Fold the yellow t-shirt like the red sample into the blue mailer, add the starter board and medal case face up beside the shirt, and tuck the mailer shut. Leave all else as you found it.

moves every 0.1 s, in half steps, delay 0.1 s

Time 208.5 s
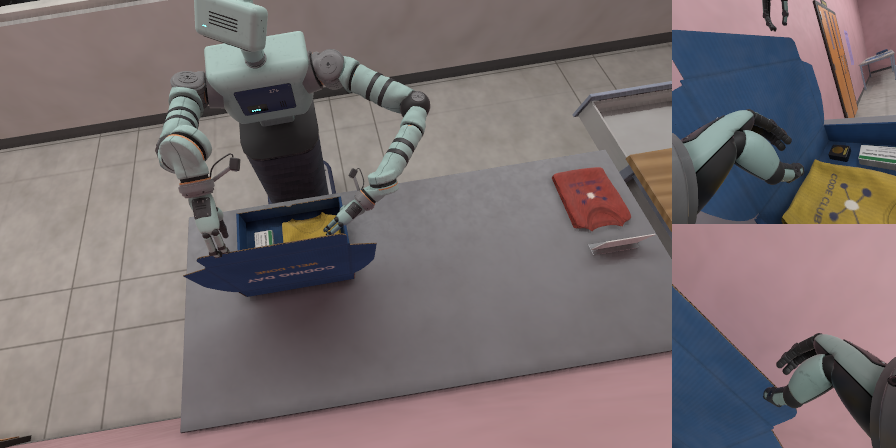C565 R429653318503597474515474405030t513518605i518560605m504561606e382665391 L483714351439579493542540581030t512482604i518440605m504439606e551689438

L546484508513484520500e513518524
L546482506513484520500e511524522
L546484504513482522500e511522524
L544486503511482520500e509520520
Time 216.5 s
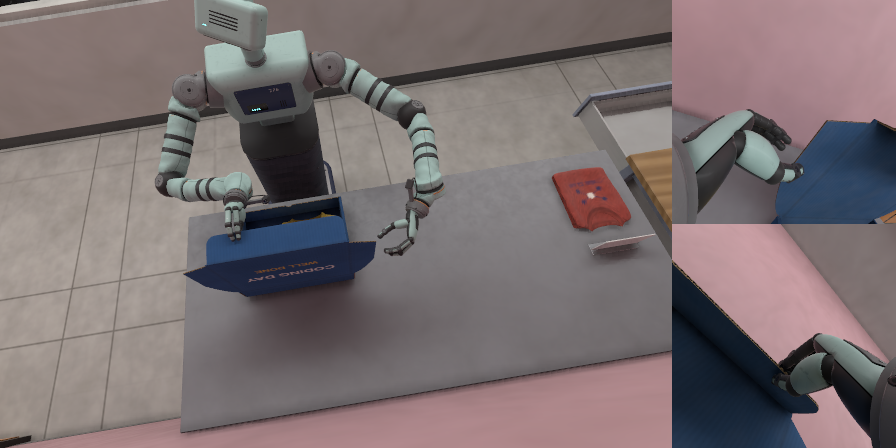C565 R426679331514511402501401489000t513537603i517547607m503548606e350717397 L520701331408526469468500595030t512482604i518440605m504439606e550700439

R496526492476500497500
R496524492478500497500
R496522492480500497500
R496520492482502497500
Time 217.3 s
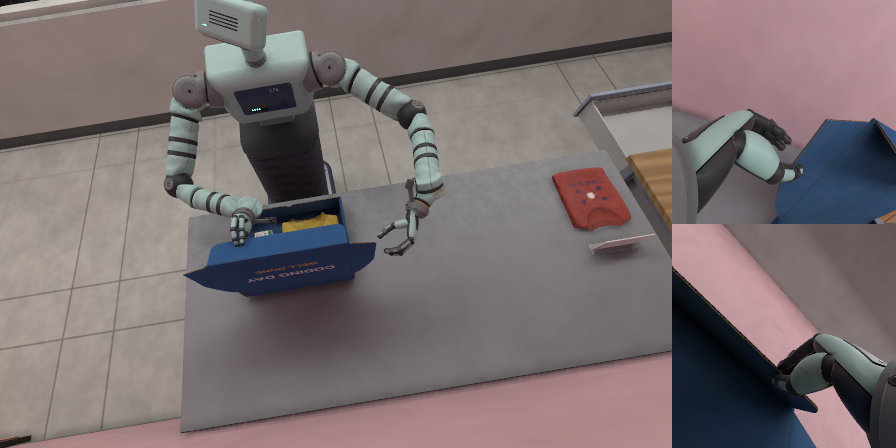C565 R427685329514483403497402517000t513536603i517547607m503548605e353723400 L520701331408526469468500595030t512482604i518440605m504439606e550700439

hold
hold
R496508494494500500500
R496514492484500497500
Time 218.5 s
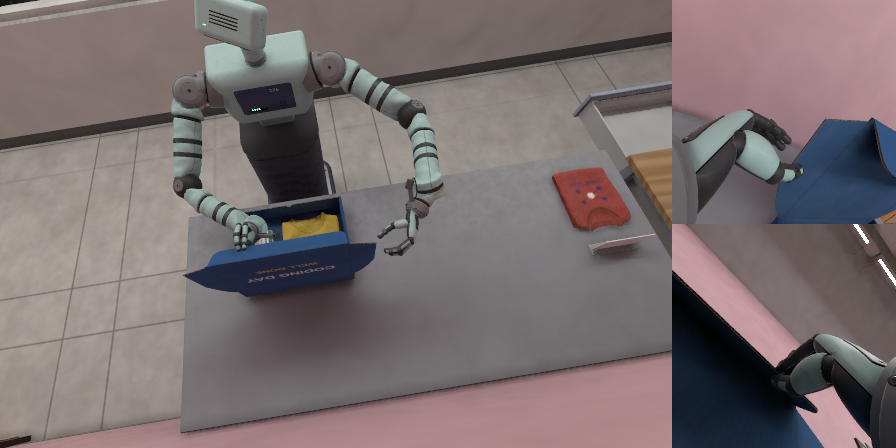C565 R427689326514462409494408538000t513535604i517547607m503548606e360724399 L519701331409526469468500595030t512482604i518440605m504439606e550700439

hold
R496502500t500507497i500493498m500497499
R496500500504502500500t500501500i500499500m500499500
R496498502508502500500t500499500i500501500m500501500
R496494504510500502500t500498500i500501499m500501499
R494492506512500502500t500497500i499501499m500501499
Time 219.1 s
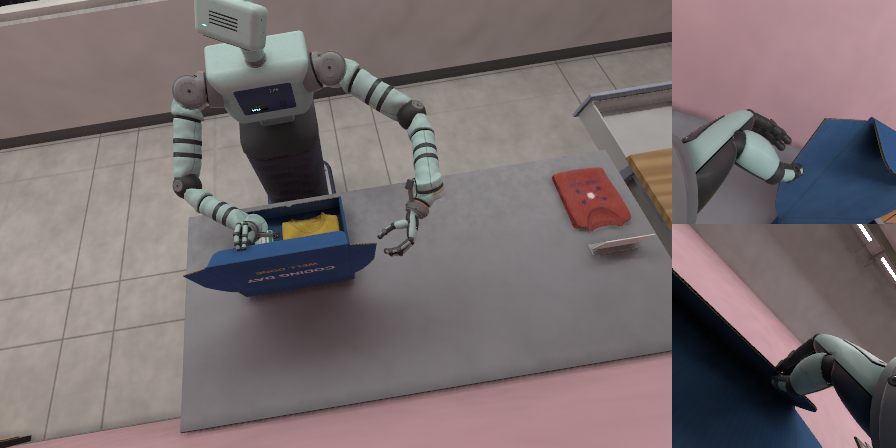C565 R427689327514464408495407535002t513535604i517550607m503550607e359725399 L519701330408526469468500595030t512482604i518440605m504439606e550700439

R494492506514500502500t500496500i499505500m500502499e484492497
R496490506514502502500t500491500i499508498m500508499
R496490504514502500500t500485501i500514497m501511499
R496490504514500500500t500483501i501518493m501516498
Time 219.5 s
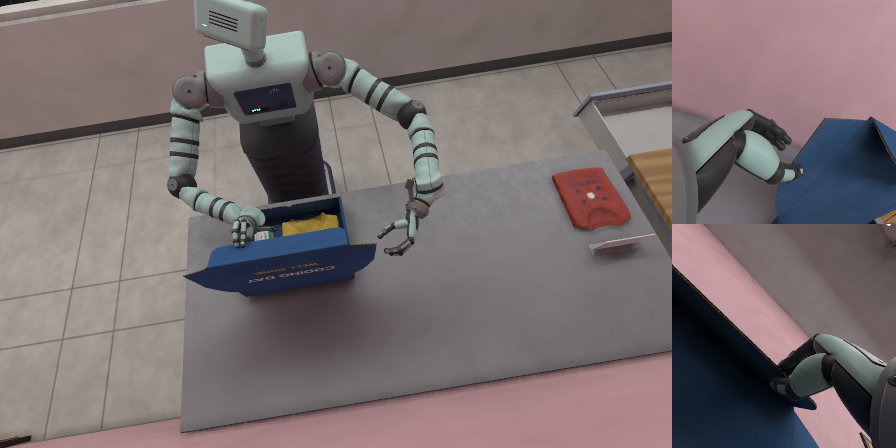C565 R427687328514473405496404526011t513531604i516554608m503554606e355723399 L520701330408526469468500595030t512482604i518440605m504439606e550700439

R496490506514500502500i502516493m501515498
R496488506514500502500i502512495m500511498
R496486506514500502500i502506499
R498488506512500502500t500498500i501501501m500501500
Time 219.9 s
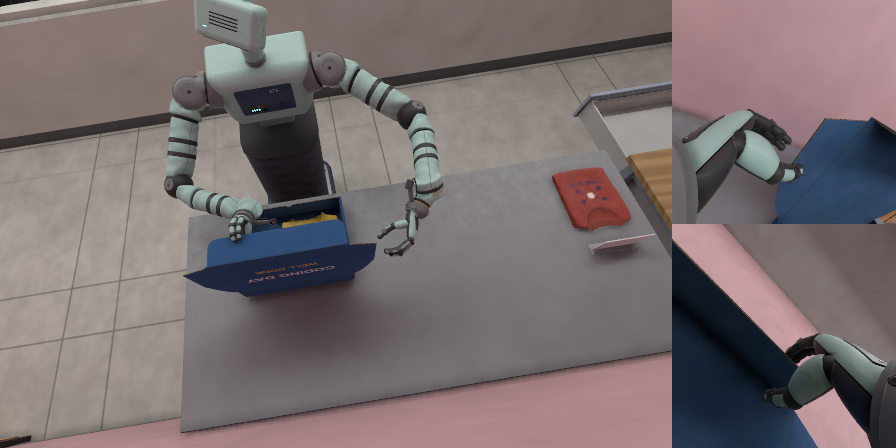C565 R426686329515484402498401516046t513515605i518574601m504573604e353723400 L519701330408526469468500595030t512482604i518440605m504439606e550700439

R498490506510500500500i501499502m500498501
Ri500495503m500496502
R498496502i500493503m500494501
Ri499491503m500493501
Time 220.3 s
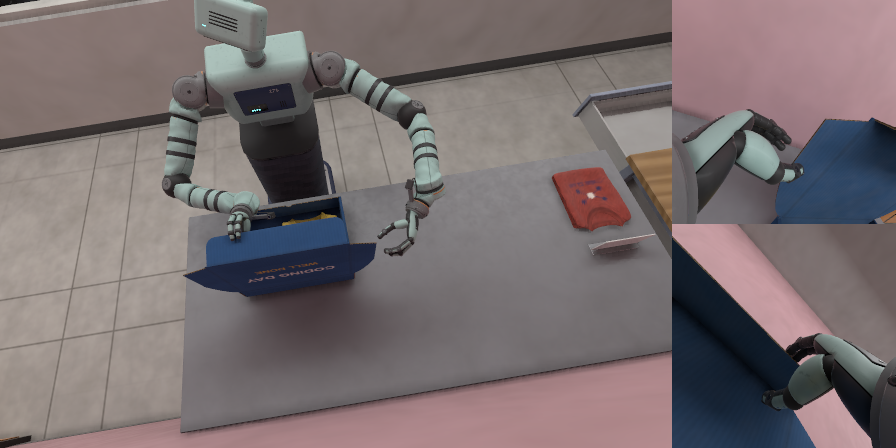C565 R426684329515491402499400509049t513513605i519575602m504575604e352722400 L519701330408526469468500595030t512482604i518440605m504439606e550700439

Ri499491502m499493500
Ri499492501m499494500
Ri499493500m500495500
Ri499494500m500496500
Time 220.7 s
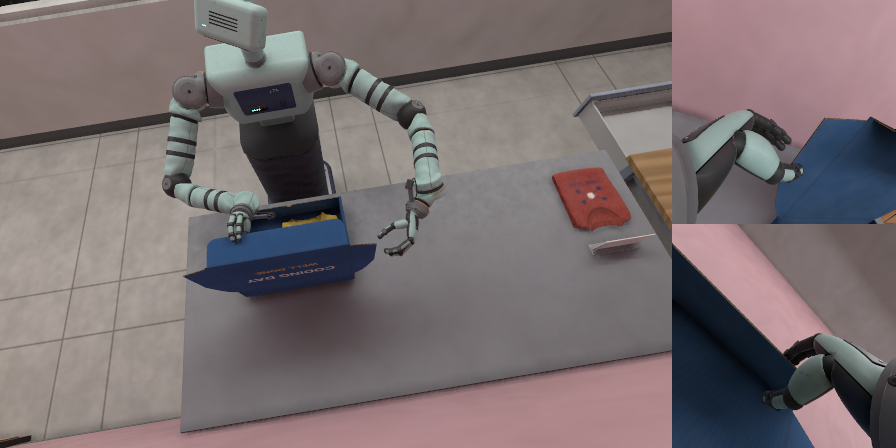C565 R426684329515491402499400509042t513513605i518568605m503569605e352722400 L519701330408526469468500595030t512482604i518440605m504439606e550700439

Ri500494500
hold
hold
hold
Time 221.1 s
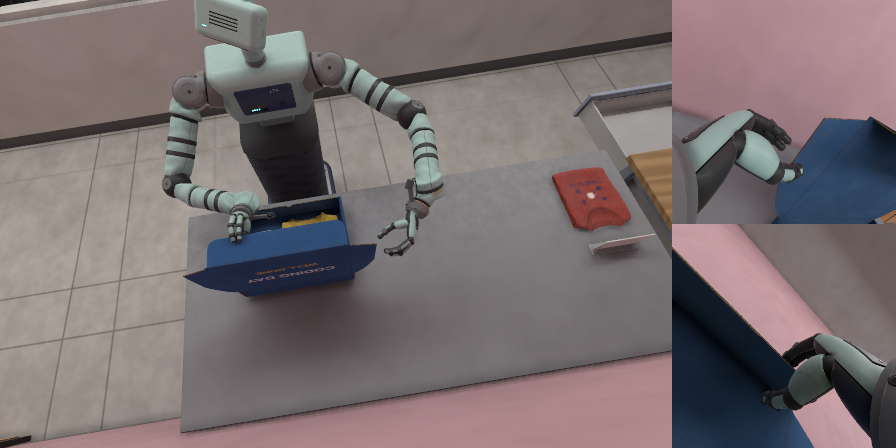C565 R426684329515491402499400509039t513513605i518565606m503566605e352722400 L519701330408526469468500595030t512482604i518440605m504439606e550700439

Ri499497499m500500499
R496492504
R496478508i499498499
R491472522502500498500
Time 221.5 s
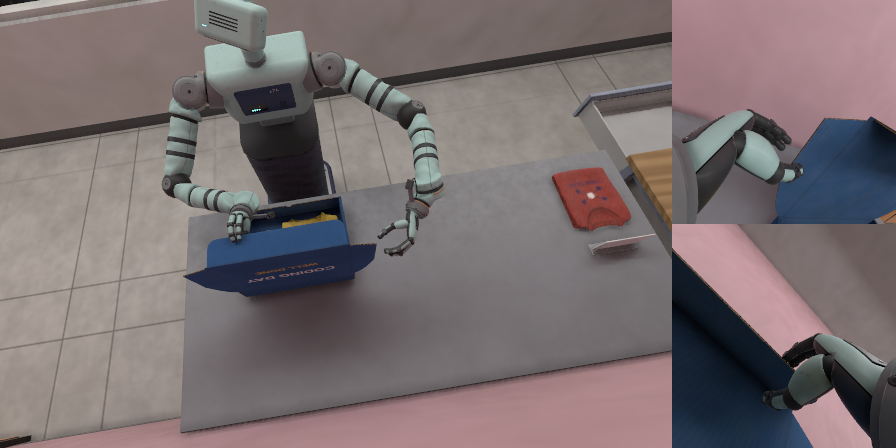C565 R426683330515491402499400509039t513513605i517563605m503565605e352722400 L520701330408526469468500595030t512482604i518440605m504439606e550700439

R487474544506496496500m500500501e480498507
R478480551510492492500i501500500e472502511
R474486545514490490500i501501500
R473494529516488489500i501502500
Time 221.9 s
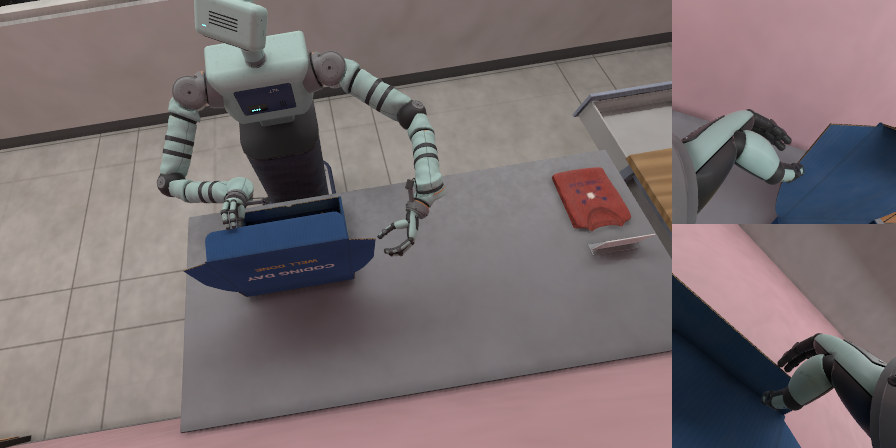C565 R423679338519497402495400502039t513513605i518563605m503566605e347722401 L519701330408526469468500595030t512482604i518440605m504439606e550700439

R474496513518488487500
R474498505520488487500
R474498503520488489500
R472500503518488489500i500501501
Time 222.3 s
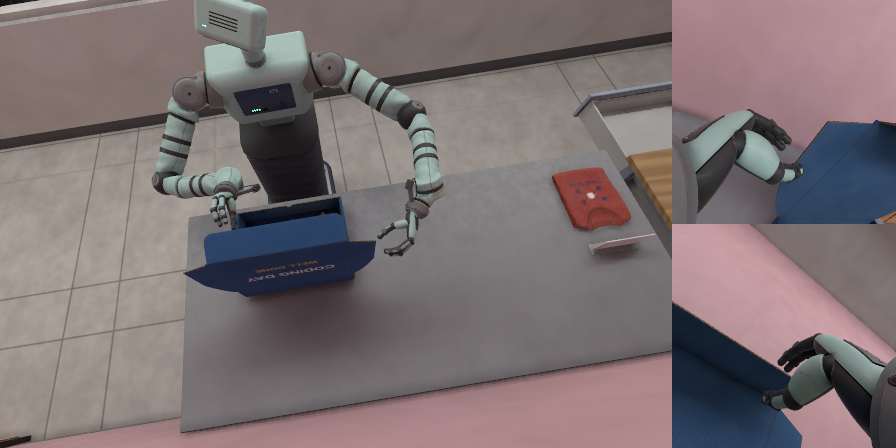C565 R418679341528509405486402486039t513513605i518565605m503565606e342723404 L519701330408526469468500595030t512482604i518440605m504439606e550700439

R470502503518486487500e470492513
R470502503520486487500t500505500i500495500m500495500e468490513
R468502501520488487500t500505499i499497499m500498499e467490515
R468504499518488487500t500502500i500497500m500498500
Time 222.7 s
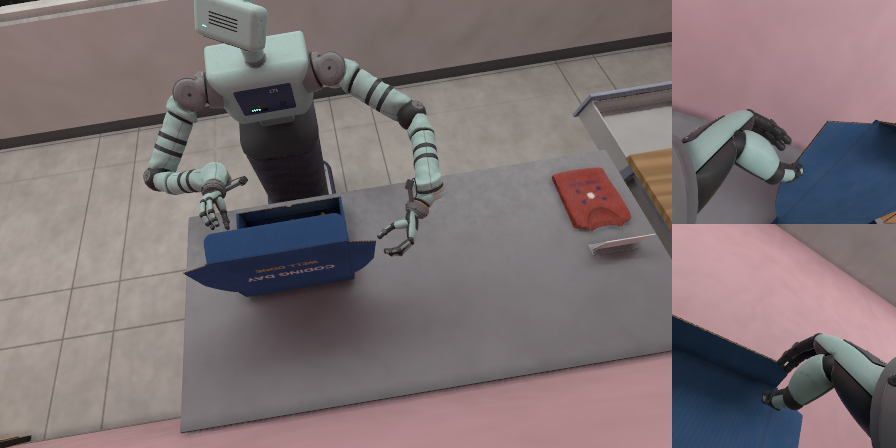C565 R412681341539520410479407470036t513515605i518563605m503563606e335722407 L519701330408526469468500595030t512482604i518440605m504439606e550700439

R470504499518488487500t500503500i500498500m500499500
R470504499520488487500t501508499i500494500m500496500
R470504499520486489500t500501500i500499500m500499500
R470504497520486489500m500499500
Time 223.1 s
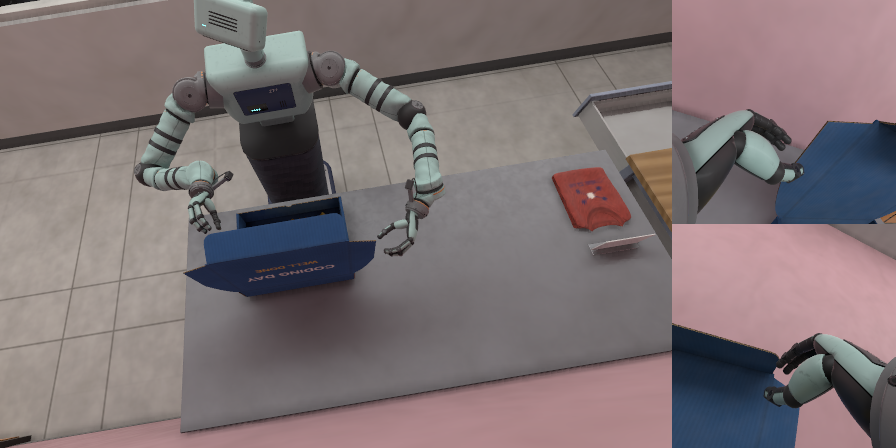C565 R406682340550529418474415454027t513520604i518559605m503561605e327720411 L519701330408526469468500595030t512482604i518440605m504439606e550700439

R470504497520488487500i500502500
R470504497520488487500e465472519
R472504497518486489500e463466519
R472504497520486489500
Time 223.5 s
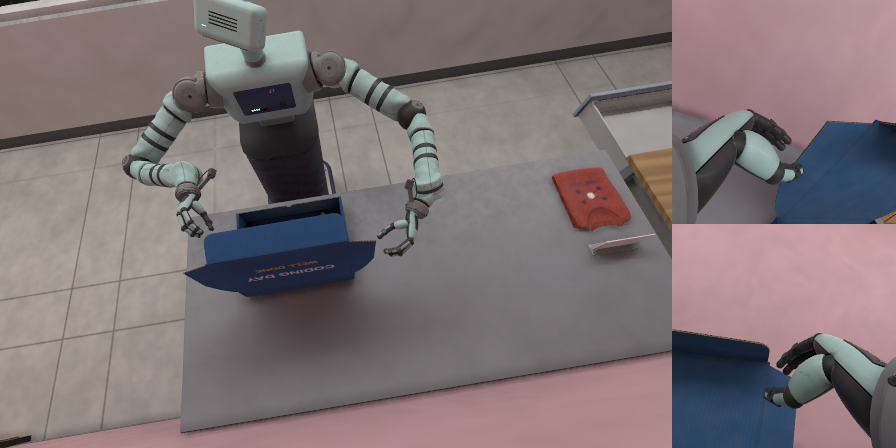C565 R401684340561535429472426439030t513518604i518560605m503561605e319715416 L519701330408526469468500595030t512482604i518440605m504439606e550700439

R472504495520488487500
R474502495520488487500
R474502493520486489500
R474502491518486489500
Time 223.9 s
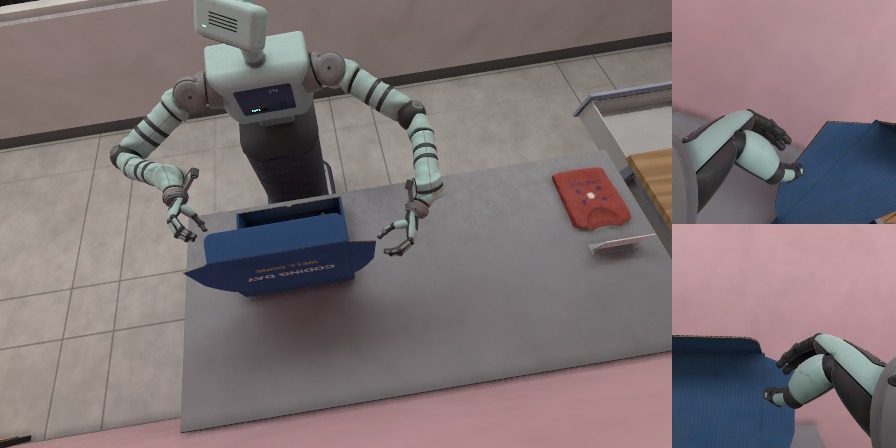C565 R395686338571539442473439425030t513518605i518560605m503561605e312708420 L519701330409526469468500595030t512482604i518440605m504439606e550700439

R474504491518488489500
R474506489520488489500
R476504487520486487500
R476504487520486487500
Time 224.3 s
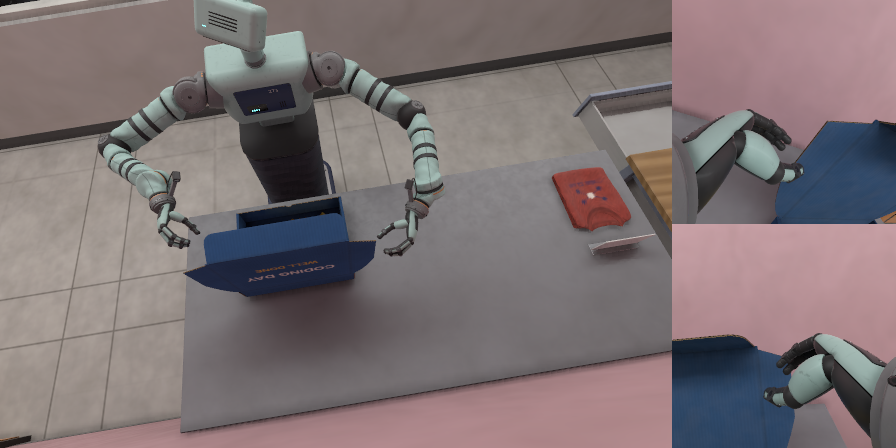C565 R390688336580540456476454415030t513518605i518560605m503561605e308699424 L519701330409526469468500595030t512482604i518440605m504439606e550700439

R476504487520488489500
R480502487520488489500 L500494502
R484504485520484489500 L500492502
R489504484516488489500 L500490504
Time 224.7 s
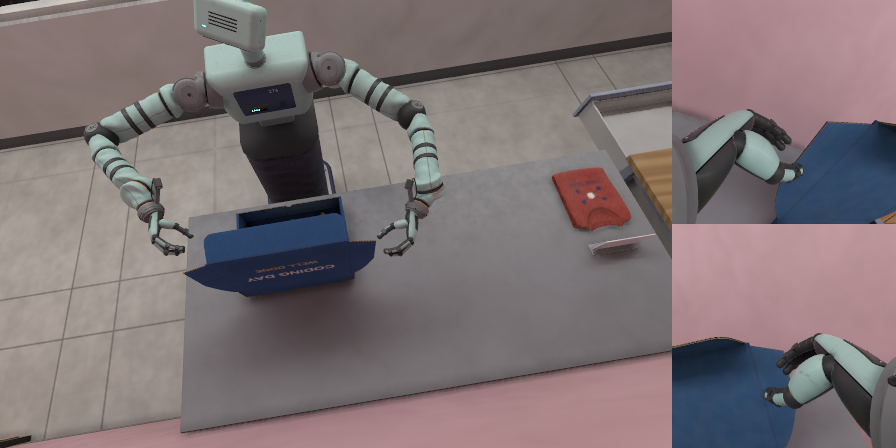C565 R387689333588538471482470406030t513518605i518560605m503561605e306687425 L519700330409526469468500595030t512482604i518440605m504439606e550700439

R486498488512494492500e522404489 L502488504e498496496
R484498493510496494500e526408491 L502488502e496494494
R482498495510496494500e522434493 L500488502
R486502490512494494500 L500486504
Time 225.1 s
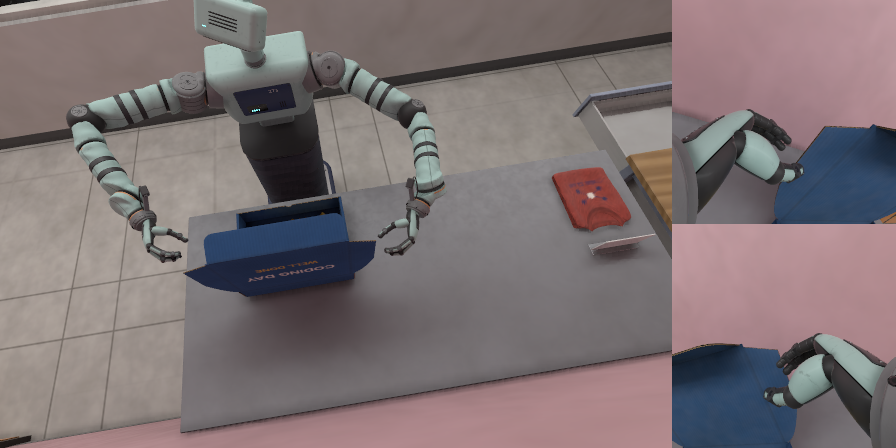C565 R383689330592534479485480403030t513518605i518560605m503560605e309667424 L520699330409526469468500595030t512482604i518440605m504439606e550699439

R487504478516490493500 L500482502
R487504464518488491500 L500478502
R490504452520488491500 L502476502
R496502448518488491500 L502476502
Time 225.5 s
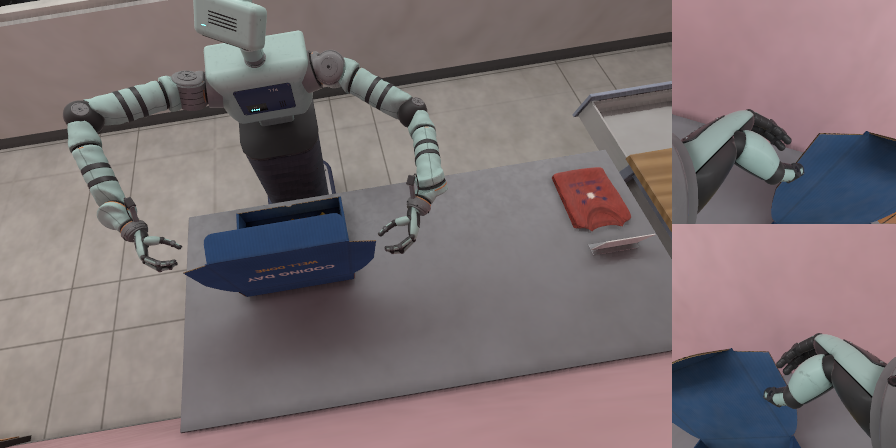C565 R381690324595529491493492401030t513518605i518560605m503560605e316659419 L520695330409526469468500595030t512482604i518440605m504439606e550697439

R506498450510494494500 L502476502
R514498454504498498500 L502480502
R515496464 L502482504
R513498474 L500486504
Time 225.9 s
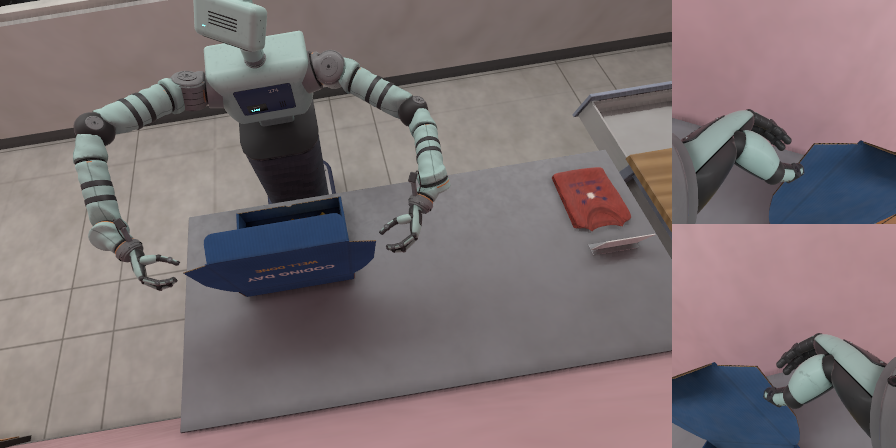C565 R382690313597526498498500400030t513518605i518560605m503561605e327659408 L520691330409526469468500595030t512482604i518440605m504439606e551695439

R508498488
hold
hold
hold
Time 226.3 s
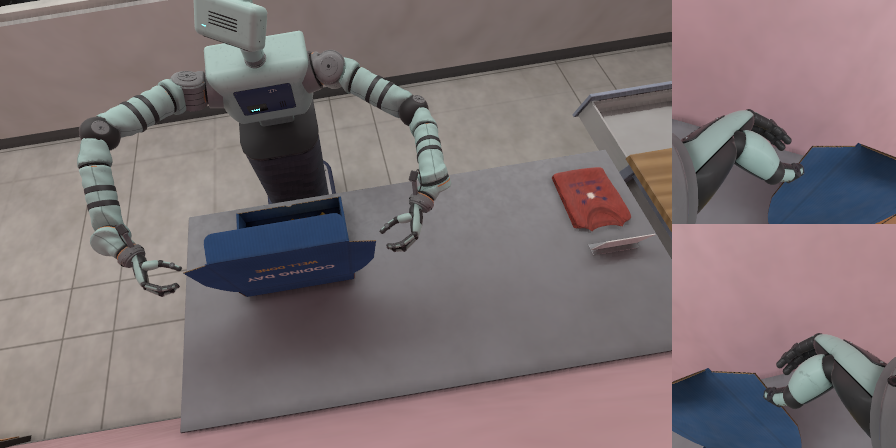C565 R384690310596526498498500400030t513518605i518560605m503560605e330660404 L520690330409526469468500595030t512482604i518440605m504439606e551694439

hold
hold
R502496502 L502498504
hold
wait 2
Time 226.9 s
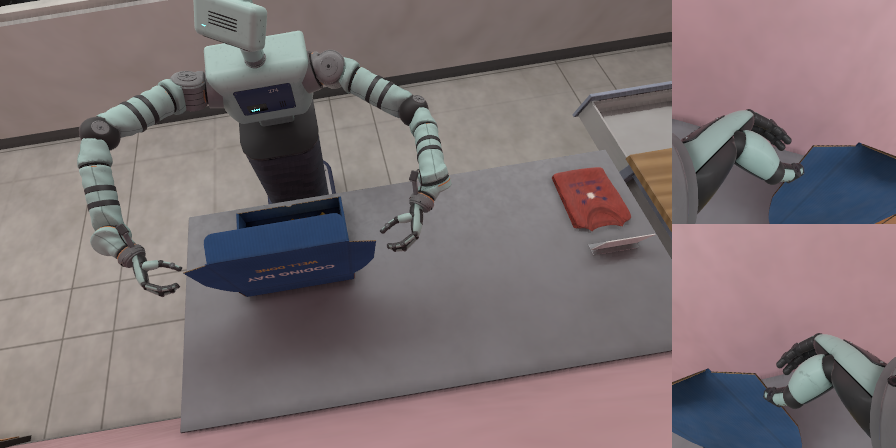C565 R384690310596526498497500400030t513518605i518560605m503560605e330660404 L521690330409526469468500595030t512482604i518440605m504439606e551694439

R500496502
R504492498496502500500
R510486488488508500500
R519480477478514501500
R523476465472520503500
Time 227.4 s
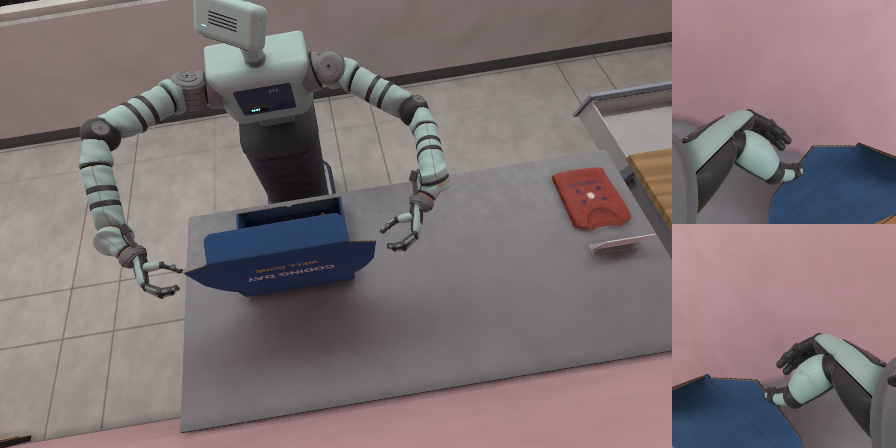C565 R385689307596526492493494400030t513518605i518560605m503560605e331661404 L521690330409526469468500595030t512482604i518440605m504439606e551694439

R523474457472526505500e513528484
R520478455478532509500e513534482
R515490458487534516500e511542480
R513504470499532520500
